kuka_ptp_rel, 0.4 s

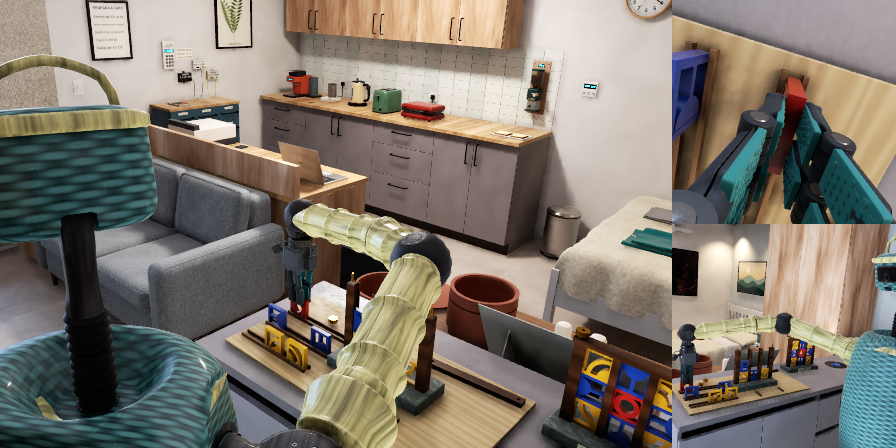R joints 102 18 71 65 107 81 -12, 935 -45 78, 0 0 -100, 82 -57 0, 11. Torso joints 689. Base. Camera -429 -320 821, 93 12 -36, 15 -99 4

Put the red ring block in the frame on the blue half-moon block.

PTP_REL {A1 1.07, A2 0.17, A3 0.36, A4 0.06, A5 0.53, A6 1.08, A7 -0.11}
GRIP(0.0)
